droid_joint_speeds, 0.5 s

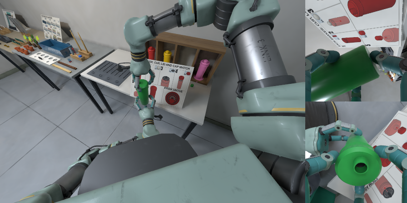R joints 119 16 -122 95 141 -81 119, 499 -72 1066, 0 -2 -100, 86 -51 1, 65, tips 0 -38 146, 41 17 146, -29 24 145. L joints 30 6 -82 103 -27 -98 111, 497 -76 940, 100 -10 -1, -2 -4 -100, 58, tips 0 33 146, 31 -20 144, -36 -20 147. Torso joints 410. Base. Head -15 52. Camera 98 -20 1438, 59 -16 -79, -26 -97 0

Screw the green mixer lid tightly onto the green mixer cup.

[0.00, 0.01, 0.00, 0.01, -0.01, 0.02, 0.08, 0.65, 0.002, 0.000, 0.002, -0.006, 0.002, -0.004, -0.004, -0.004, 0.000, 0.00, -0.01, 0.01, -0.01, 0.00, -0.01, 0.00, 0.70, -0.002, 0.000, 0.000, -0.002, 0.002, 0.000, 0.002, 0.000, -0.002, 0.000, 0.000, 0.000, 0.000, 0.00, 0.00]
